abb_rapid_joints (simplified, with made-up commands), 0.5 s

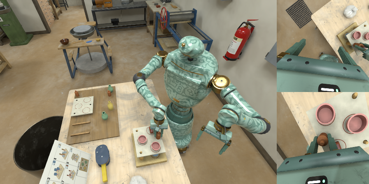R joints 98 -1 -96 74 106 -83 57, 538 99 916, 19 19 -96, 68 -73 -2, 31. L joints 74 67 -34 116 132 -138 97, 479 374 1081, 35 2 -94, 9 -100 2, 110. Torso joints 280. Base. Camera 961 347 1828, -49 -49 -72, -69 72 -3
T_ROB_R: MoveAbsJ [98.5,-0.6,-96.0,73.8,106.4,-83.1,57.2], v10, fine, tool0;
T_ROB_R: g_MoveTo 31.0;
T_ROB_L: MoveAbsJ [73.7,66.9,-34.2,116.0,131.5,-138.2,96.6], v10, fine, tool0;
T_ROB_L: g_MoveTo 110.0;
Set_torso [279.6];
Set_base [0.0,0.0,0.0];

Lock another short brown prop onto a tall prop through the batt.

T_ROB_R: MoveAbsJ [100.0,-0.3,-95.4,74.5,108.2,-84.5,57.9], v20, fine, tool0;
T_ROB_R: g_MoveTo 47.0;
T_ROB_L: MoveAbsJ [73.7,66.9,-34.2,116.1,131.6,-138.2,96.6], v10, fine, tool0;
Set_base [0.0,0.1,0.0];
